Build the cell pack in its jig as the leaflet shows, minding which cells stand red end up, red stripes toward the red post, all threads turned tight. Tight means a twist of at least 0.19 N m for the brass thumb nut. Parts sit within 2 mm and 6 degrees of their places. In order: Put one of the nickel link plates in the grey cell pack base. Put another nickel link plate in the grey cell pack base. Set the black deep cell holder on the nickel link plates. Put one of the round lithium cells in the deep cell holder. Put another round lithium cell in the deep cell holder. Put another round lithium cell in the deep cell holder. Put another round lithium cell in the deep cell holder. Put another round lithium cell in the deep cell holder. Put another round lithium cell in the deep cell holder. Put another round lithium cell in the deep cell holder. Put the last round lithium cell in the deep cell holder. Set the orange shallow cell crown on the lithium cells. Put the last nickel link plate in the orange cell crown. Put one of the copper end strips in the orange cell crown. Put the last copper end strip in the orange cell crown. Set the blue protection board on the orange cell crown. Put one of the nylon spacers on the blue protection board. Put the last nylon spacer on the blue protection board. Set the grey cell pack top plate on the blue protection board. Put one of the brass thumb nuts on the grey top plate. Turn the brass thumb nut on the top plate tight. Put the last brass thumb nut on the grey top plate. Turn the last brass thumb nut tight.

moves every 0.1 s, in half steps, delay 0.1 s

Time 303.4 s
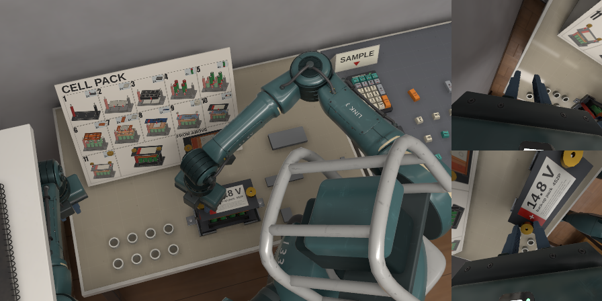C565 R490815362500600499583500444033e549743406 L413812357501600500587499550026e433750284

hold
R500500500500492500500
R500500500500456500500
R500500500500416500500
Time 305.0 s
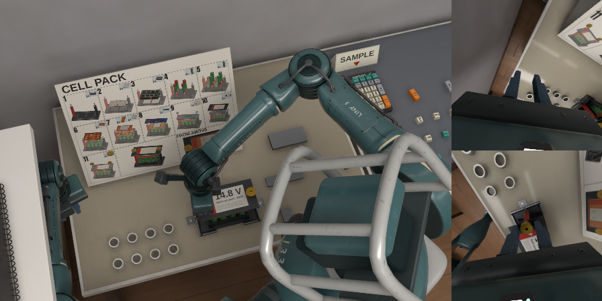C565 R490815362500600500470500595033e548740406 L413812357501600500587499550026e433750284

R500500500499394502500
R500500500500394500500
R500500500500394500500
R500500500500394500500
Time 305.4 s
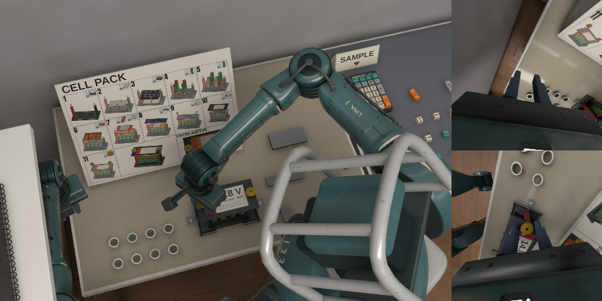C565 R490815362499600499411500546033e548739406 L413812357501600500587499550026e433750284

R500500500500396500500
R500500500502394501500
R500500500502394501500
R500500500500394500500
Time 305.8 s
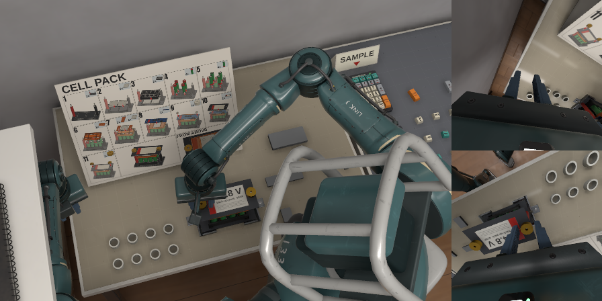C565 R490815362499600500405499470033e548738406 L413812357501600500587499550026e433750284

R500500500500394500500
R499500502500396500500
R500500500500394500500
R500500500500394500500
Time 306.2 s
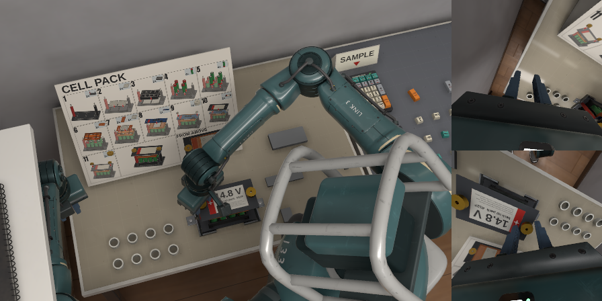C565 R490815362499600499454499411033e548738406 L413812357501600500587499550026e433750284

R500500500500394500500
R500500500502402501500
R500500500502438501500
hold
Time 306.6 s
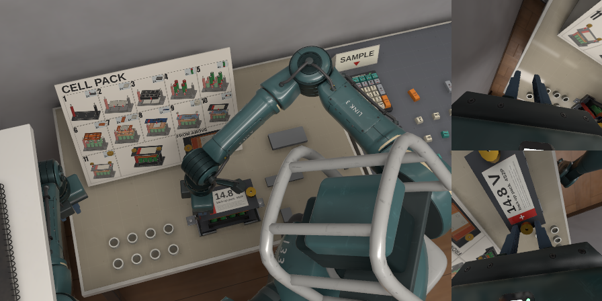C565 R490815362499600499518499402033e548738406 L413812357501600500587499550026e433750284

hold
R500500500500500500468
hold
hold
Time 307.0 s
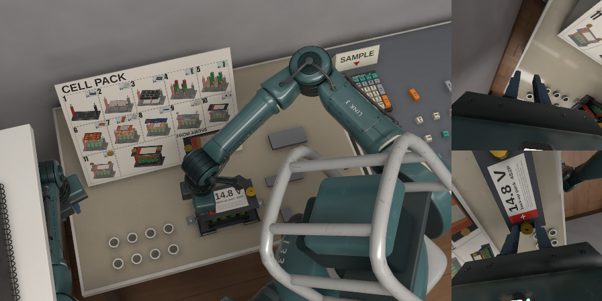C565 R490815362499600499519499402023e548738406 L413812357501600500587499550026e433750284

hold
hold
hold
R500502500500508500500
R500502500500544500500
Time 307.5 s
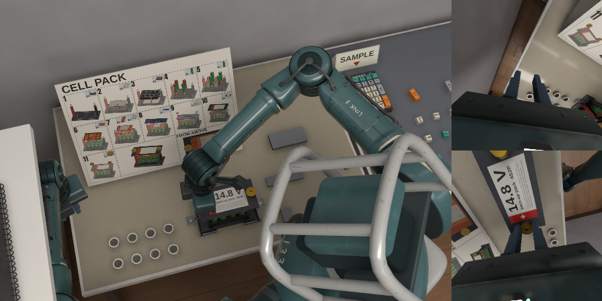C565 R490815362499600499517499402023e548738406 L413812357501600500587499550026e433750284

R500502500498582499500e496496499
R500502500498600499500
R500502500500606500500
R500502500500608500500
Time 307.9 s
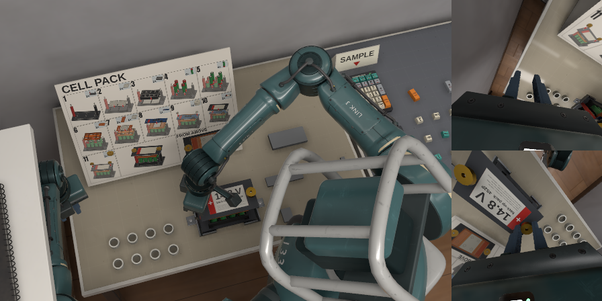C565 R490815362499600500451499413023e547737406 L413812357501600501587499550026e432750284

R500502500498606499500
R500502500498606499500
R500502500500604500500
R500502500500606500500
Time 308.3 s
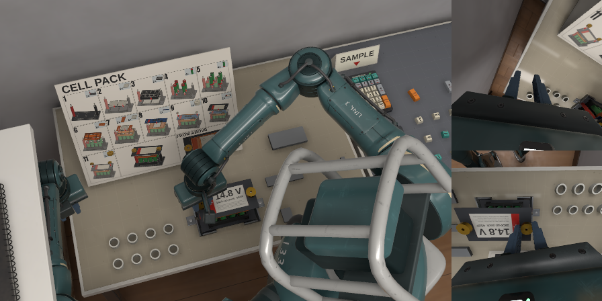C565 R490815362499600500404499473023e547738406 L413812357501600501587499550026e433750284

R500502500500606500500
R500502500500606500500e502498501
R500500500500606500500
R500500500500606500500
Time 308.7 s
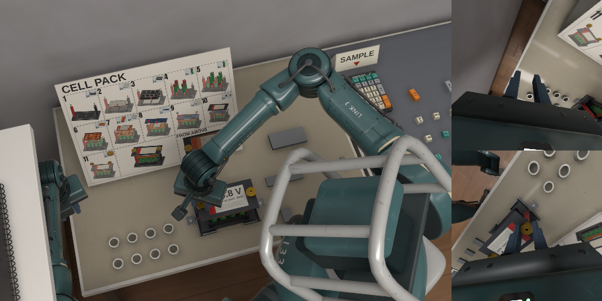C565 R490815362500600500412500548023e547739405 L413812357501600501587499550026e433750284

R500500500500608500500
R500500500500606500500
R500500500500606500500
R500500500500606500500
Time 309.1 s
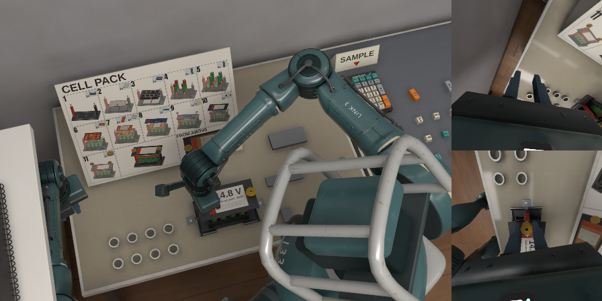C565 R490815362500600500473500596023e548740406 L413812357501600500587499550026e433750284

R500500500500606500500e500500500
R500500500500606500500
R500500500500604500500
R500500500499604502500
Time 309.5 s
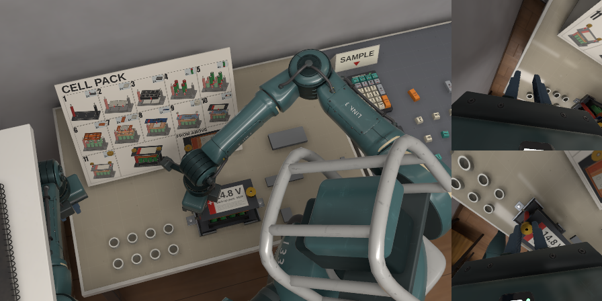C565 R490815362500600500549500587023e548741406 L413812357501600500587499550026e433750284

R500500500499606502500
R500500500500606500500e502498501
R500500500500606500500
R500500500500608500500
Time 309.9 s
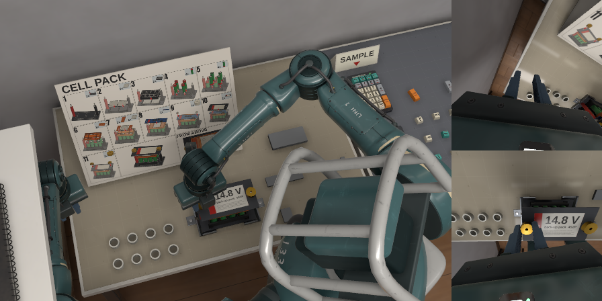C565 R490815362500600499596501527023e548741406 L413812357501600500587499550026e433750284

R500500500500606500500
R500500500500604500500
R500500500500598500500
R500500500500562500500
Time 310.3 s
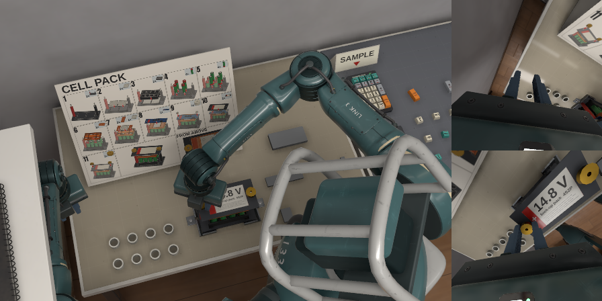C565 R490815362500600499588500453023e549743406 L413812357501600500587499550026e433750284

R500500500500524500500
hold
hold
R500500500500500500510
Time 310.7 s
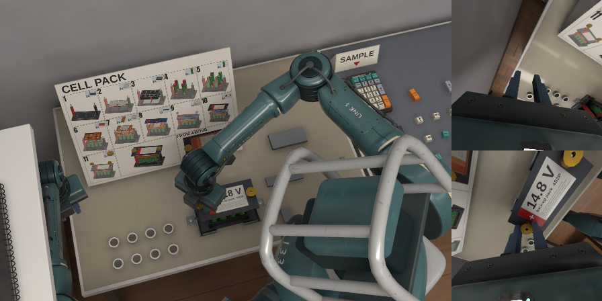C565 R490815362500600499583500444023e549743406 L413812357501600500587499550026e433750284

hold
hold
hold
R500500500500492500500
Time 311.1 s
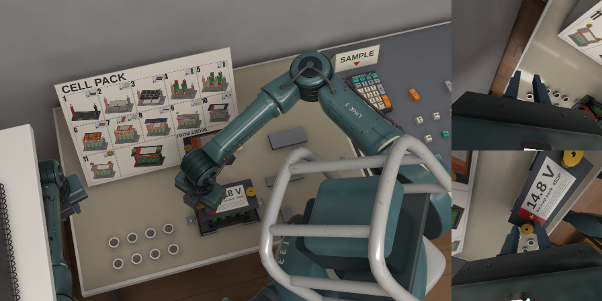C565 R490815362500600499583500444033e549743406 L413812357501600500587499550026e433750284

R500500500500456500500
R500500500500416500500
R500500500500398500500
R500500500500396500500
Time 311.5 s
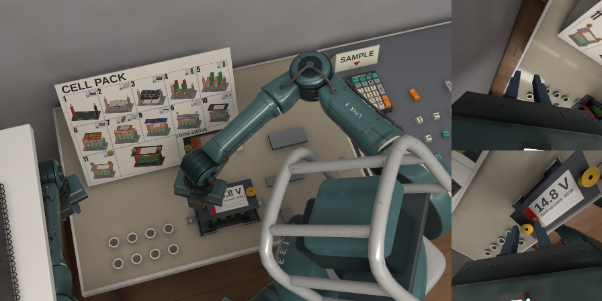C565 R490815362500600499600500492033e549743406 L413812357501600500587499550026e433750284

R500500500500396500500e500490500
R498500499500394500500
R498500499500394500500
R501502498500394500500
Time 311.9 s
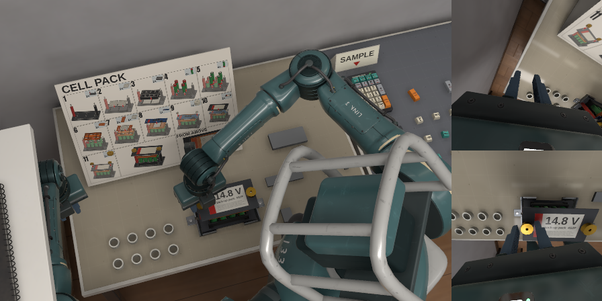C565 R490815362500600499577500564033e548741406 L413812357501600500587499550026e433750284

R502500501500394500500
R502500501500394500500
R500500500500394500500
R500500500500394500500
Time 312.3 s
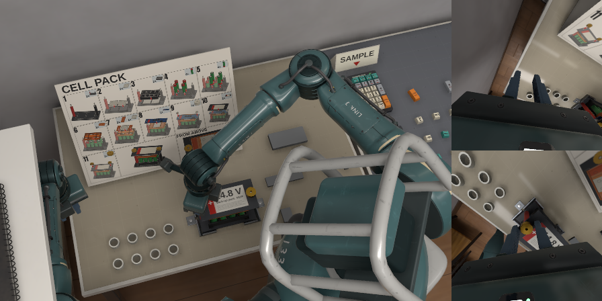C565 R490815362500600500508500600033e548740406 L413812357501600500587499550026e433750284

R499498502500394500500
R499498502500394500500
R500500500500394500500
R501502498500394500500
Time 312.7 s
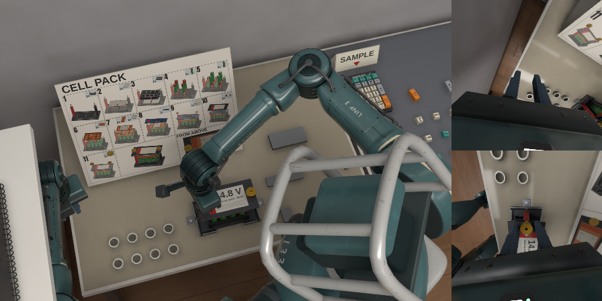C565 R490815362500600500435500576033e548739406 L413812357501600500587499550026e433750284

R500500500500396500500
R500500500500396500500
R500500500500394500500
R500500500500394500500
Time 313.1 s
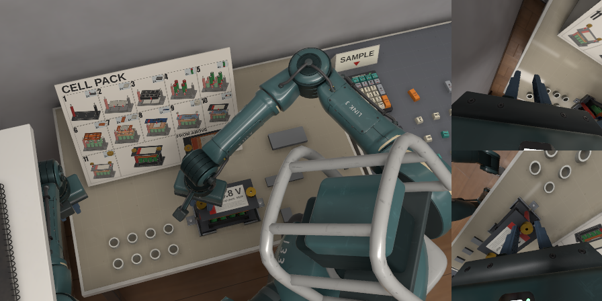C565 R490815362499600500400499509033e548739406 L413812357501600500587499550026e433750284

R500500500500394500500
R500500500500396500500
R500500500500396500500
R500500500500394500500
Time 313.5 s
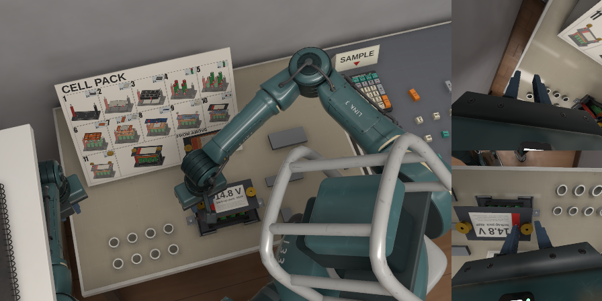C565 R490815362499600500423499436033e548738406 L413812357501600500587499550026e433750284

R500500500500394500500
R500500500500394500500
R500500500500396500500
R500500500500400500500
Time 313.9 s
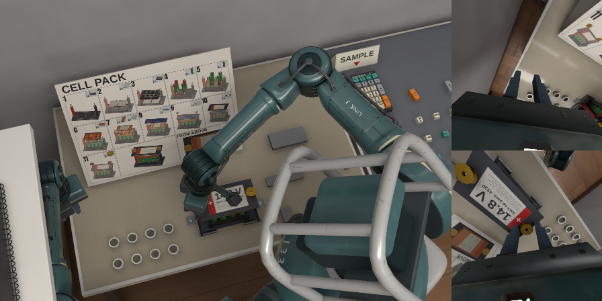C565 R490815362499600499491499400033e548738406 L413812357501600500587499550026e433750284

R500500500500438500500
R499500502500478500500
hold
R500500500500500500468
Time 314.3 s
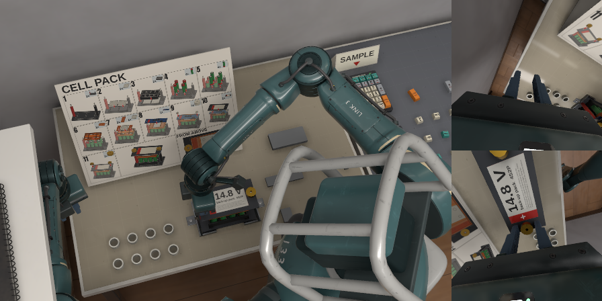C565 R490815362499600499519499402033e548738406 L413812357501600500587499550026e433750284

hold
hold
hold
hold
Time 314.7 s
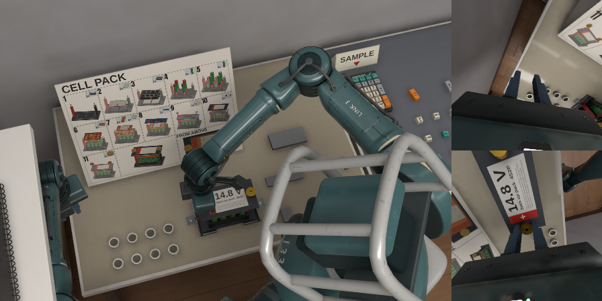C565 R490815362499600499519499402023e548738406 L413812357501600500587499550026e433750284

hold
R500500500500508500500
R500500500500544500500
R500500500500582500500e496496499
R500500500500600500500
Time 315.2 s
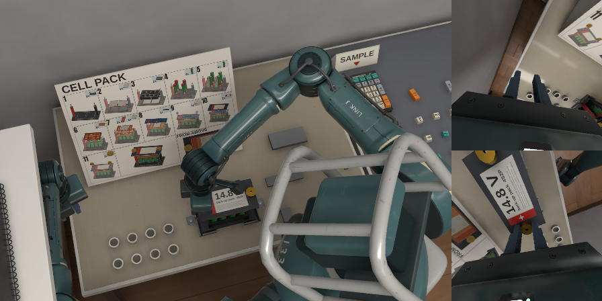C565 R490815362499600499488499401023e548738406 L413812357501600501587499550026e433750284

R500500500500606500500
R500500500500606500500
R500500500500606500500
R500500500500604500500
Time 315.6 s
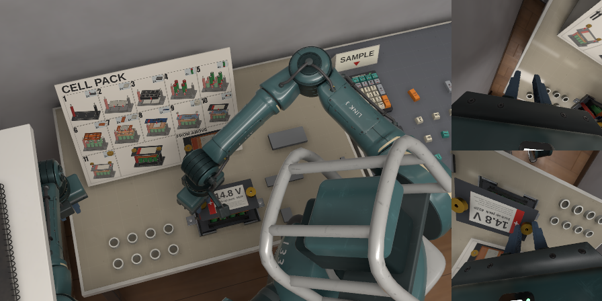C565 R490815362499600500421499438023e548738406 L413812357501600501587499550026e433750284

R500500500500606500500
R500500500500604500500
R500500500498606499500e500500500
R500500500498606499500
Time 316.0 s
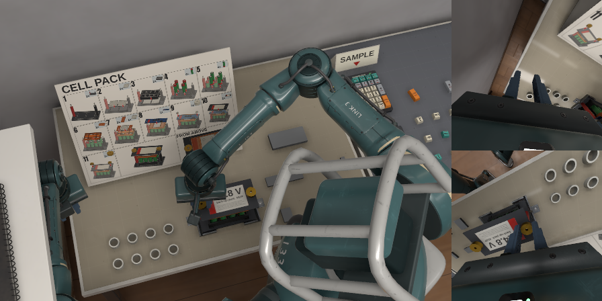C565 R490815362499600500401499512023e548739406 L413812357501600500587499550026e433750284

R500500500500606500500
R500500500500608500500
R500500500500608500500
R500500500500606500500
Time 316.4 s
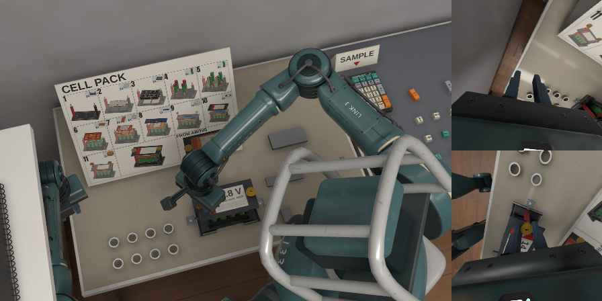C565 R490815362499600500438500579023e548740406 L413812357501600500587499550026e433750284

R500500500500606500500e502498501
R500500500500606500500
R500500500500606500500
R500500500500606500500
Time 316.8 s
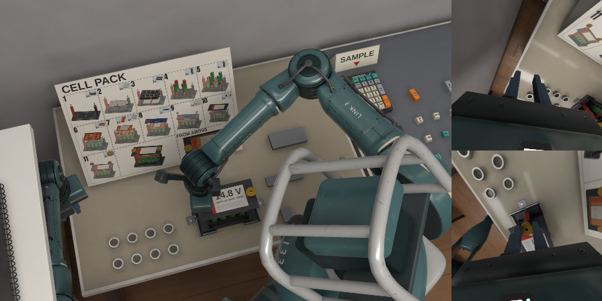C565 R490815362500600500512500599023e548740406 L413812357501600500587499550026e433750284

R501500498500604500500
R501500498500606500500
R501500498499606502500e500500500
R500500500499606502500
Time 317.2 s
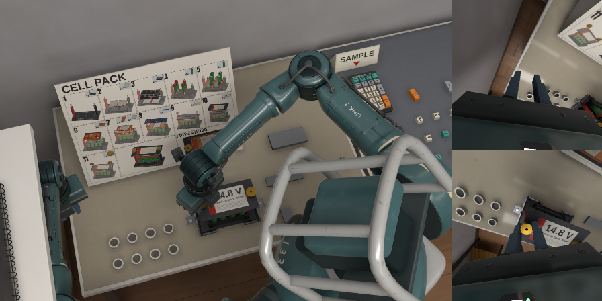C565 R490815362500600500579501561023e548741406 L413812357501600500587499550026e433750284

R500500500500606500500
R500500500498608499500
R500500500499604502500
R500500500500606500500
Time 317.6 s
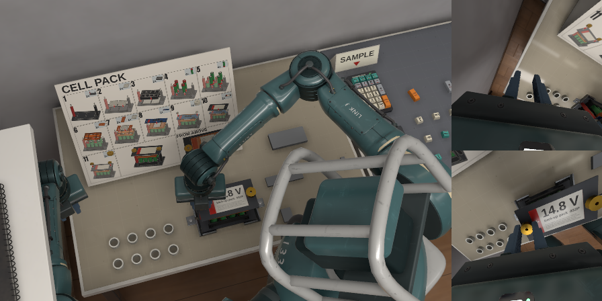C565 R490815362499600499599500488023e549743406 L413812357501600501587499550026e433750284

R500500500500598500500
R500500500500562500500
R500500500500524500500
hold
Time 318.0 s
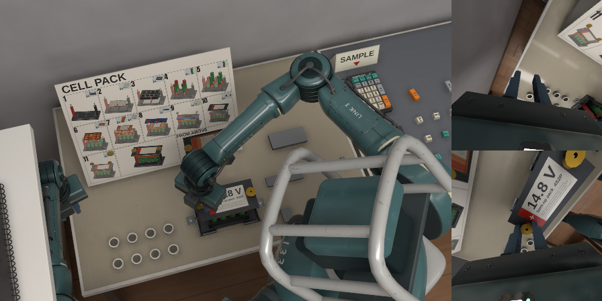C565 R490815362499600499583500444023e549744406 L413812357501600501587499550026e433750284

hold
R500500500500500500510
hold
hold
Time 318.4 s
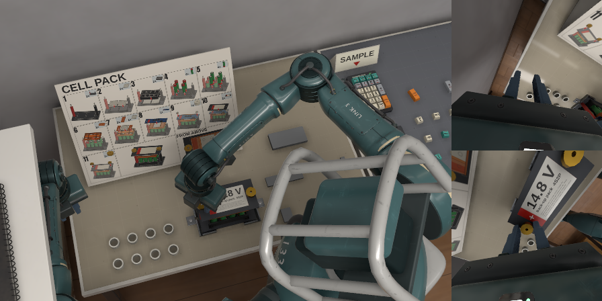C565 R490815362499600499583500444033e549744406 L413812357501600500587499550026e433750284

hold
R500500500500492500500
R500500500500456500500e498492499
R500500500500416500500
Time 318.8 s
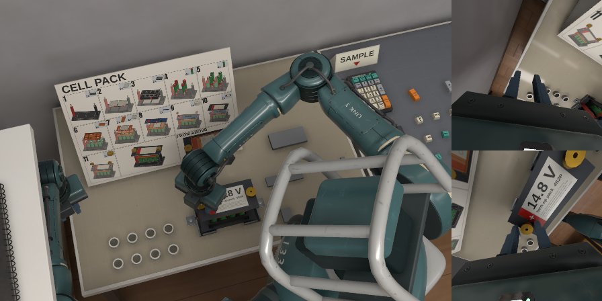C565 R490815362500600499590500456033e549743406 L413812357501600500587499550026e433750284

R500500500500400500500
R500500500500396500500
R500498500500394500500
R500500500500394500500
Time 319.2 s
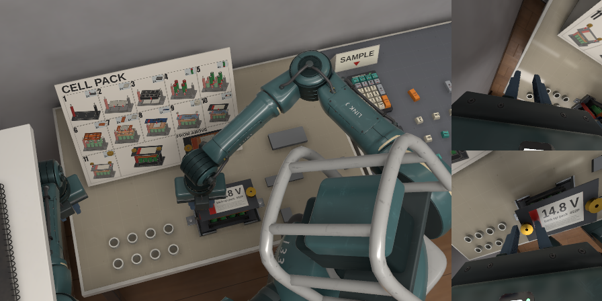C565 R490815362500600499595501530033e548742406 L413812357501600500587499550026e433750284

R500500500500394500500
R500500500500396500500
R500500500500394500500
R500500500500394500500
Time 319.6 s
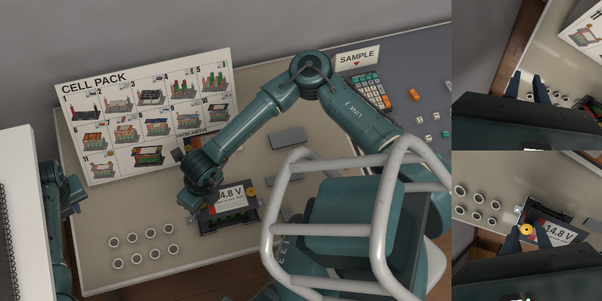C565 R490815362500600499546501589033e548741406 L413812357501600500587499550026e433750284

R500500500500396500500
R500500500500394500500
R500500500500394500500
R500500500500394500500
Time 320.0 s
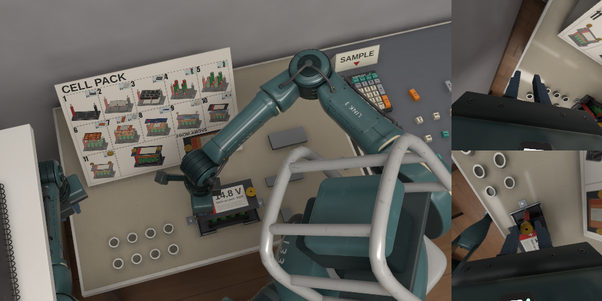C565 R490815362500600500470500595033e548740406 L413812357501600500587499550026e433750284

R500500500500394500500
R500500500500394500500
R500500500500394500500
R500500500500396500500
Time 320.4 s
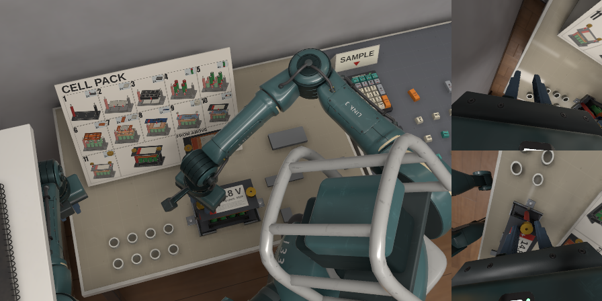C565 R490815362500600500411500546033e548739406 L413812357501600500587499550026e433750284

R500500500500396500500
R500500500500402500500
R500500500500438500500
hold
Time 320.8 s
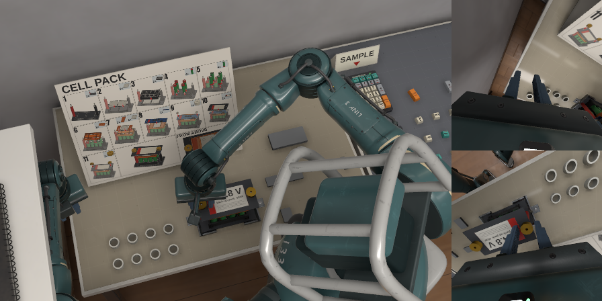C565 R490815362499600500402499482033e548739406 L413812357501600500587499550026e433750284

hold
R500500500500500500468
hold
hold
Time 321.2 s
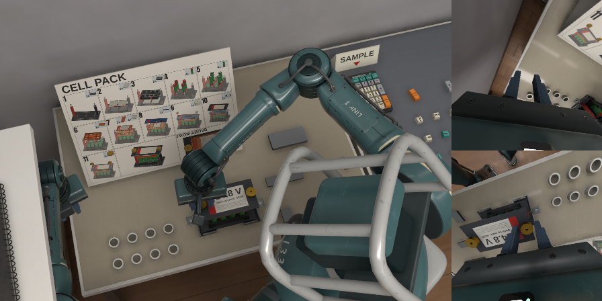C565 R490815362499600500402499481023e548739406 L413812357501600500587499550026e433750284

hold
hold
hold
R500500500500508500500e498494499 Le498500499
R500500500500546500500e497492500
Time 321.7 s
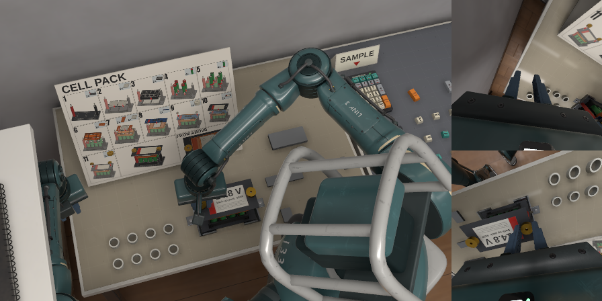C565 R490815362499600500401499483023e547738406 L413812357501600501587499550026e433750284

R500500500500586500500
R500500500500604500500
R500500500500608500500
R500500500500608500500
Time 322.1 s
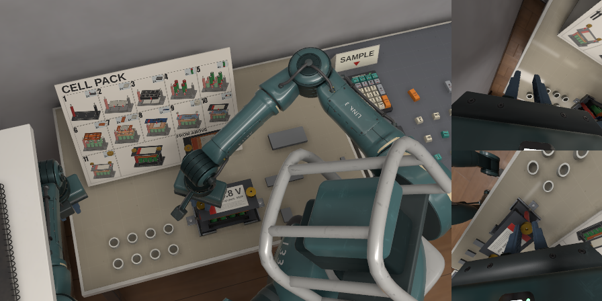C565 R490815362499600500414500551023e547739405 L413812357501600501587499550026e432750284

R500500500500610500500
R500500500500610500500
R500500500500608500500
R500500500499608502500
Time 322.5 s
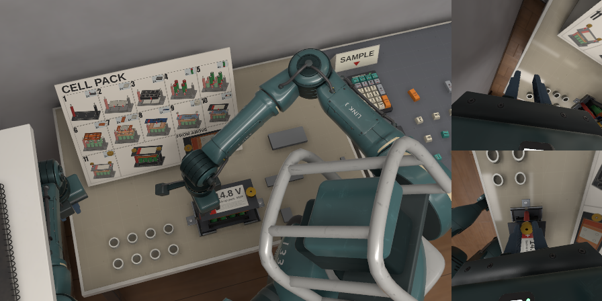C565 R490815362500600500477500597023e548740406 L413812357501600501587499550026e432750284

R500500500499602502500
R500500500500566500500
R500500500500528500500
hold
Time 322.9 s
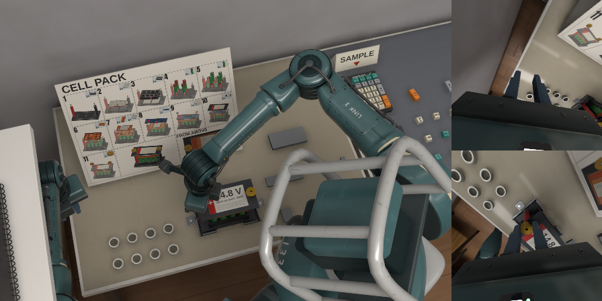C565 R490815362499600500525500597023e548741406 L413812357501600500587499550026e432750284

hold
R500500500498536499500
R500500500498564499500
R500500500500550500500
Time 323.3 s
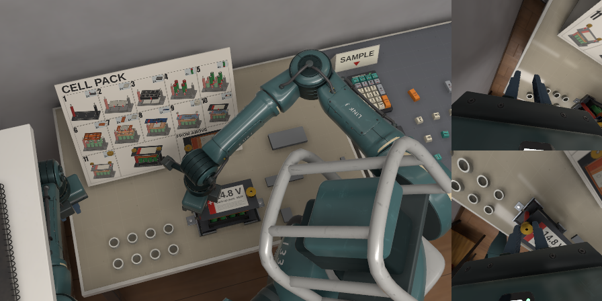C565 R490815362500600499547501588025e548741406 L413812357501600500587499550026e432750284

hold
R501502498500504500500
hold
hold
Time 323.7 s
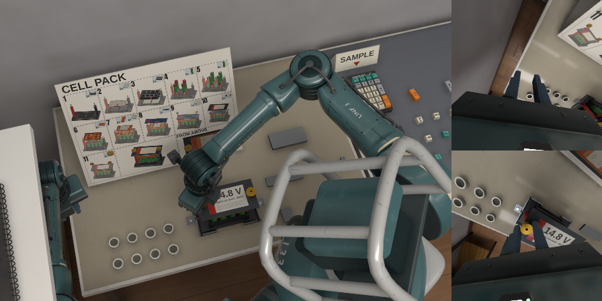C565 R490815362499600499554501584024e548741406 L413812357501600500587499550026e432750284

R500500500500500500510
R500500500500500500508
hold
R500500500
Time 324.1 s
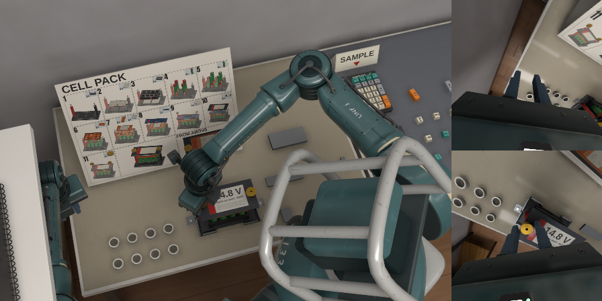C565 R490815362499600499554501584032e548741406 L413812357501600500587499550026e432750284

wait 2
R500488500 Le502492501
R503474500
R524458499
R550446499
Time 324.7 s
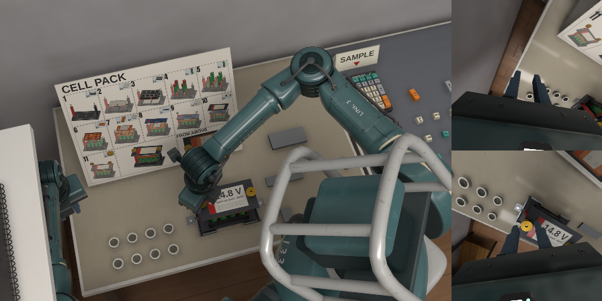C565 R492810362500600499554501584032e550738407 L413812357501600500587499550026e433749284

R574442498
R589448498
R589454498
R579458497
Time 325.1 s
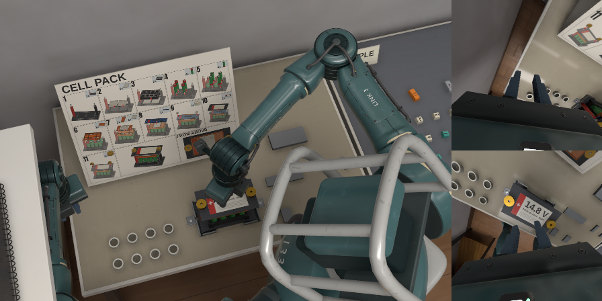C565 R509799361499600500554501584032e563731414 L413812357501600501587499550026e433749284

R558470498
R535482498
R516492500
hold
